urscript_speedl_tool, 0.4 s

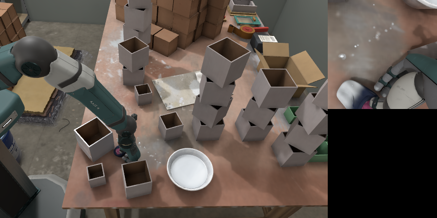R -97 903 546, -50 80 34, 66 60 -45, 13, tips 15 33 124, 21 62 125, 4 61 125. Base. Camera 1709, 6 74 67, 100 -8 0

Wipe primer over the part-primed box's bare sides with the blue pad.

speedl(in_tool([0.000, 0.000, 0.000, 0.00, 0.00, 0.00]), a=5)
rq_move(203)
set_thumb([0.000, -0.009, 0.000])
set_index([0.000, 0.000, -0.001])
set_middle([0.000, 0.005, -0.002])
set_base([0.000, 0.000, 0.000])
